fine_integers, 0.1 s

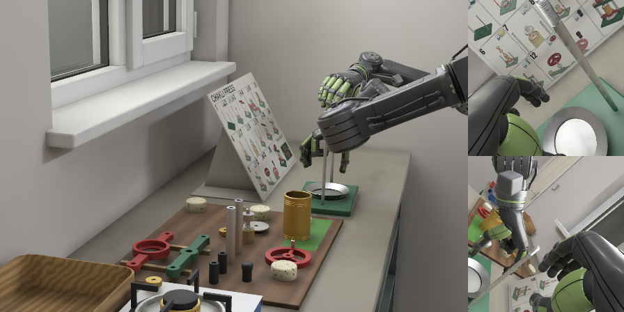R 549 -80 206, 11 58 -81, -15 81 57, 30, tips 15 25 124, 21 69 126, 4 70 125, -12 70 122, -28 72 109. L 494 54 96, 5 1 -100, -97 -25 -6, 75, tips 15 -4 124, 23 -93 125, 6 -95 125, -10 -40 67, -21 -39 60. Base. Camera -394 1657 588, 57 -78 -25, -80 -60 2
54881,-7960,20644,-1596,28416,9061,2983,1514,2454,12427,2096,6923,12559,411,6951,12538,-1242,7009,12179,-2775,7201,10920,49427,5422,9581,-24488,18985,-559,7479,1504,-429,12423,2324,-9309,12532,602,-9507,12492,-983,-4018,6651,-2093,-3888,5998,0,0,0

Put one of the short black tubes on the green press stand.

54866,-7962,20647,-1597,28416,9063,3015,1514,2467,12428,2094,6924,12562,407,6970,12543,-1245,7002,12182,-2767,7185,10920,49399,5648,14772,-24496,18979,-532,5082,1504,-1928,12423,2324,-8109,12532,602,-8206,12492,-1007,-3965,6620,-2067,-3883,5993,-6,-5,0
